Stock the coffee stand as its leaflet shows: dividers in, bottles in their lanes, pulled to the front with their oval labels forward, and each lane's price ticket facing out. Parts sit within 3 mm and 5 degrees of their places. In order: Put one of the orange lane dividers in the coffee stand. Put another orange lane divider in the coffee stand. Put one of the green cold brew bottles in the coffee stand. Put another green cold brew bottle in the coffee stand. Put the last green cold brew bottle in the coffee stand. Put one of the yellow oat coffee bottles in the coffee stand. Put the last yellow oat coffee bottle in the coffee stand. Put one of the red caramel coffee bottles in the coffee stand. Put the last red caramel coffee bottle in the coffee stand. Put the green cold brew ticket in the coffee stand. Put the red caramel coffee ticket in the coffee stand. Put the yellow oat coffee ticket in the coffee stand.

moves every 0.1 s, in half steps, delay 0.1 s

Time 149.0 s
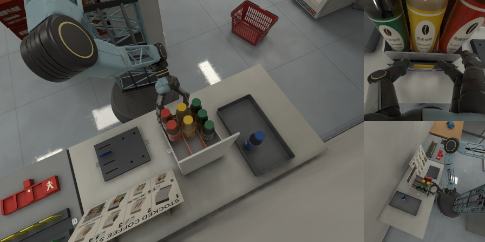C568 R486708352532563429409498458066t500453676i530596676m500542678r470595676e431580329

R494456508504500502500t500492500i500521487m500510500r500521487
R490446519508500503500t500491500i500519487m500511500r500518487
R481438540514500504500t500490500i500513490m500511500r500512491
R473436555518500506500t500489500i500507494m500512500r500508493
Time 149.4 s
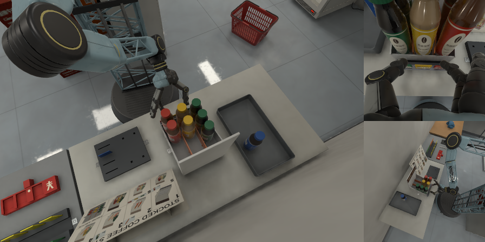C568 R484697356531567432409498458085t500444676i530619662m500553678r470618663e429572328

R470438557516498507500t500489500i500503497m500511500r500505496
R473446552514498507500i500505496
R483462538510500505500
R491478523507500502500i500504496
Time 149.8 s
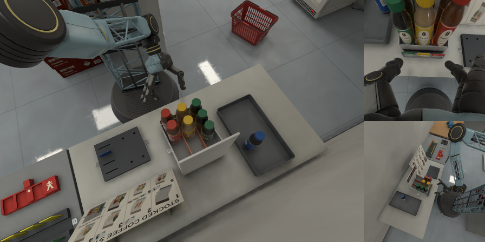C568 R478685368528575441410499457107t500433676i530623659m500564678r470625657e425561326

R494490511i500501499
R497496503
R498498501
hold
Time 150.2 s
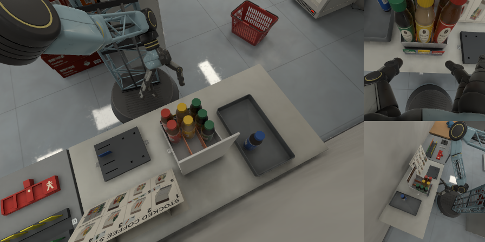C568 R477683370528577442410500457109t500433676i530625657m500565678r470624657e424559325

hold
hold
hold
hold
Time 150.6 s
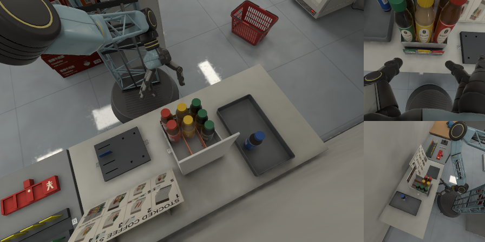C568 R477683370528577442410500457109t500432676i530625657m500565678r470624657e424559325

hold
hold
hold
hold
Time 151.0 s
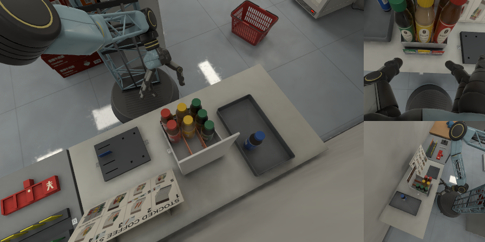C568 R477683370528577442410500457109t500432676i530625657m500565678r470624657e424559325

done
